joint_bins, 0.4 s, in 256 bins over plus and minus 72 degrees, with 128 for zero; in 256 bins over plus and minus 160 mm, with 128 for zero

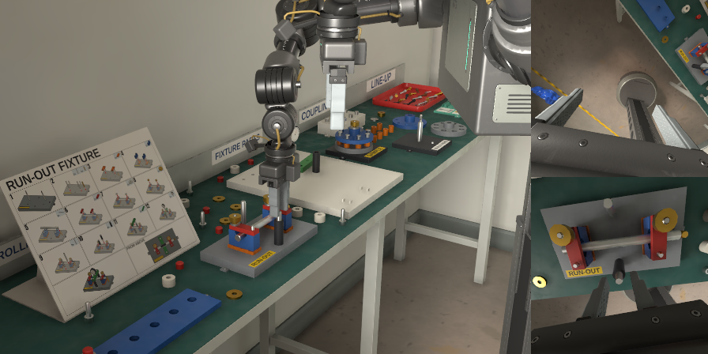R joints 84 8 -115 90 -64 -6 19, 489 -75 91, 0 0 -100, -46 -89 0, 34. L joints 144 47 -123 128 -76 33 164, 401 330 442, 0 0 -100, 0 -100 0, 110. Torso joints 886. Base. Camera 486 1482 781, 2 -93 -37, -100 -2 0

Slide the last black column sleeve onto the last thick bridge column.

141 146 131 154 122 131 131 88 128 128 128 128 128 129 128 255 126 128 128 128
